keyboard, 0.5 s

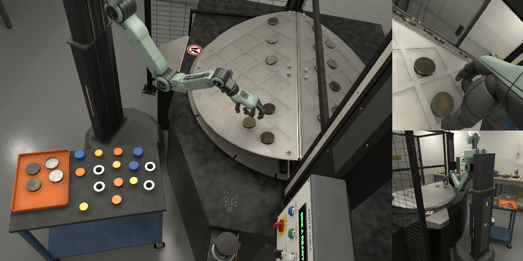R 378 1266 1026, 22 97 -3, 90 -22 -36, 91, tips 20 1 149, 30 111 150, 8 111 150, -13 48 80. Base. Camera 2292, 8 81 58, 100 -9 0

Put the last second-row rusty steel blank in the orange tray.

> d3 f18 x6 thumb 0 4 0 index 0 -3 0 middle 0 -5 0
